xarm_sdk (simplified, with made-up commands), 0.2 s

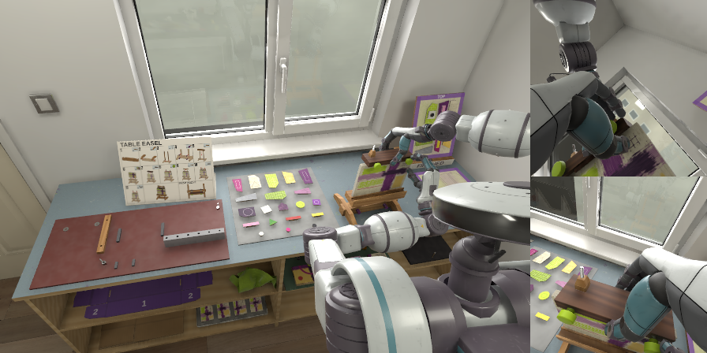R 796 -192 322, -5 34 -94, 99 14 0, 54, tips 20 15 153, 29 88 155, 6 89 154. L 745 -285 304, 98 16 -8, -11 16 -98, 38, tips 21 -29 153, 34 -85 154, 9 -91 155. Base. Camera -179 419 1112, 74 -8 -67, -9 -100 2
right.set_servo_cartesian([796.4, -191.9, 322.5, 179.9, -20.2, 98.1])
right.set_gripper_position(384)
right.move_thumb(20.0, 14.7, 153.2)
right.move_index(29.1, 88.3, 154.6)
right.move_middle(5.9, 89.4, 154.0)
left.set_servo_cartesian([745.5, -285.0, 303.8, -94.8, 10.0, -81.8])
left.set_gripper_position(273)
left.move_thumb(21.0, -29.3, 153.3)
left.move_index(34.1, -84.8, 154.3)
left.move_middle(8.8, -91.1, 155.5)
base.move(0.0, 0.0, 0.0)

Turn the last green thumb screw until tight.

right.set_servo_cartesian([796.8, -191.8, 322.4, 180.2, -20.1, 97.7])
right.set_gripper_position(277)
right.move_thumb(25.4, 48.8, 147.2)
right.move_index(29.2, 67.4, 149.6)
right.move_middle(6.7, 76.8, 150.3)
left.set_servo_cartesian([745.2, -277.0, 316.7, -95.1, 10.2, -82.0])
left.set_gripper_position(252)
left.move_thumb(21.1, -29.1, 153.3)
left.move_index(34.1, -85.8, 154.3)
left.move_middle(8.8, -84.1, 153.5)
base.move(0.0, 0.1, 0.0)
